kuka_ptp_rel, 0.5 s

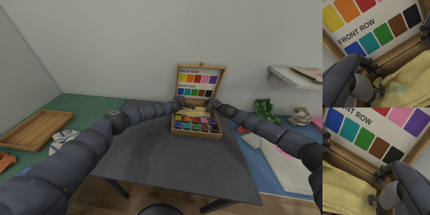R joints 67 45 -84 74 -156 24 -109, 741 -265 846, 42 17 -89, 91 0 42, 31, tips 15 24 124, 24 70 125, 6 71 126, -10 40 66, -22 39 59. L joints 73 0 -94 50 17 -35 85, 750 -93 846, 39 -23 -89, -90 13 -42, 31, tips 15 -24 125, 24 -71 125, 6 -69 125, -10 -40 66, -21 -39 60. Torso joints 651. Base. Head 5 42. Camera 133 7 1369, 74 7 -67, 9 -100 0

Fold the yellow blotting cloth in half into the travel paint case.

R: PTP_REL {A1 -0.35, A2 0.68, A3 0.40, A4 1.31, A5 -0.58, A6 0.59, A7 0.41}
R: GRIP(30.8)
R: SET_middle({middle_x 0.0, middle_y -3.8, middle_z -1.2})
L: PTP_REL {A1 0.11, A2 0.87, A3 -0.02, A4 2.16, A5 -0.49, A6 -1.23, A7 0.64}
L: GRIP(29.7)
L: SET_index({index_x 0.1, index_y -0.1, index_z 0.4})
